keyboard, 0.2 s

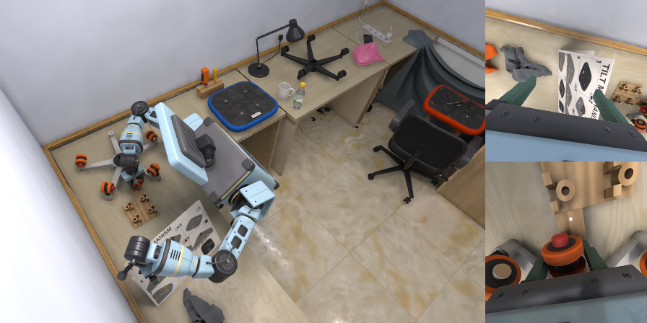R -479 1536 965, 1 100 0, -78 1 -63, 59. L -274 1252 399, 0 100 0, -61 0 79, 110. Base. Camera 2333, 6 80 60, 100 -7 0

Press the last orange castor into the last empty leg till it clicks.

R> x10
